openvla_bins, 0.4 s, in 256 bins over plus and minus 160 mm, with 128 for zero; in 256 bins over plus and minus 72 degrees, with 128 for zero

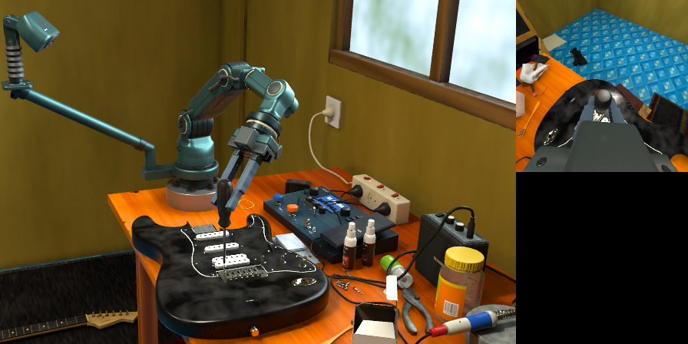R -59 52 1175, -43 85 -29, -81 -22 54, 23. Camera 1359, 3 -94 -34

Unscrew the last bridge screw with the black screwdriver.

128 135 131 128 123 126 0
